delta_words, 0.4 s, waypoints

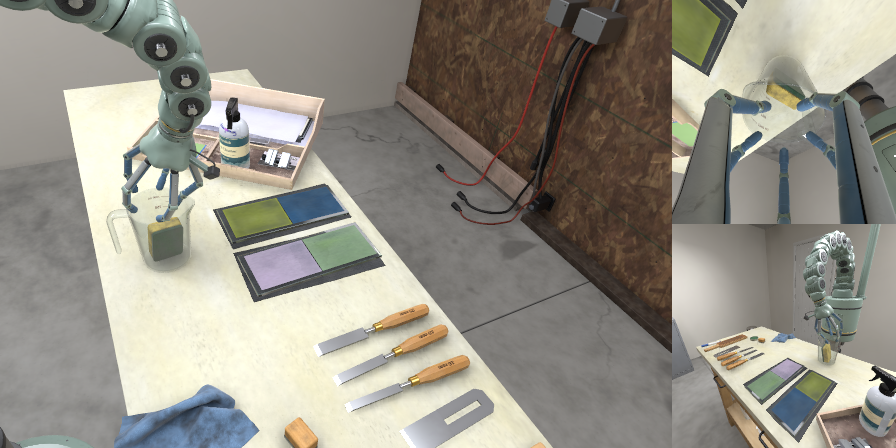R -312 640 782, -36 92 13, -90 -31 -29, 71, tips 0 -41 192, 39 -13 192, 24 34 191, -25 34 192, -39 -13 192. Camera 792, 6 65 76, 100 -9 0

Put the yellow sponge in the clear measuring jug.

R right 1 up 38 away 1 tipnear 1 tipright 1 close 1t500500500i500500500m501500500r501500500l500501500
